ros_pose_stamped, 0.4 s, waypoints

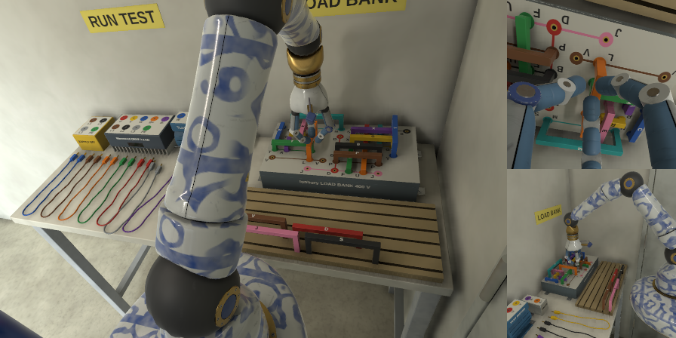R 558 -61 123, -2 -2 -100, 31 95 -2, 12, tips 0 -15 145, 12 7 144, -12 7 144. Base. Camera -96 -185 645, 68 31 -67, 27 -95 -17
pose: {position: {x: 0.5581, y: -0.0610, z: 0.1225}, orientation: {x: -0.156, y: -0.988, z: 0.011, w: 0.008}}
gripper: {position: 0.0123}
thumb: {thumb_x: 0.0000, thumb_y: -0.0150, thumb_z: 0.1447}
index: {index_x: 0.0117, index_y: 0.0066, index_z: 0.1436}
middle: {middle_x: -0.0122, middle_y: 0.0070, middle_z: 0.1436}
base: {forward: 0.0000, left: 0.0000, turn_left: 0.000}

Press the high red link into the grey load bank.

pose: {position: {x: 0.4575, y: -0.0899, z: 0.1174}, orientation: {x: -0.407, y: -0.912, z: 0.033, w: 0.030}}
gripper: {position: 0.0217}
thumb: {thumb_x: 0.0000, thumb_y: -0.0190, thumb_z: 0.1467}
index: {index_x: 0.0167, index_y: 0.0096, index_z: 0.1466}
middle: {middle_x: -0.0162, middle_y: 0.0100, middle_z: 0.1466}
base: {forward: -0.0001, left: 0.0001, turn_left: 0.000}
